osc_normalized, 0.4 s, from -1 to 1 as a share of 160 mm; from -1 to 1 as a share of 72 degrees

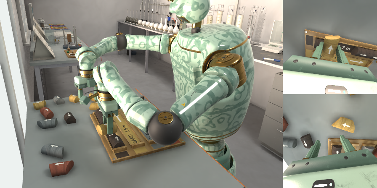R 582 -132 77, 0 0 -100, -88 -47 0, 66. L 509 150 83, 0 0 -100, 21 -98 0, 41. Base. Camera 544 888 526, -19 -90 -39, -98 20 2

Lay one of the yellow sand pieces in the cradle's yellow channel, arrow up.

[0.216, -0.430, 0.002, 0.002, -0.002, 0.124, -0.20, -0.262, 0.005, 0.003, -0.002, 0.002, -0.523, 0.40, 0.000, 0.000, 0.000]
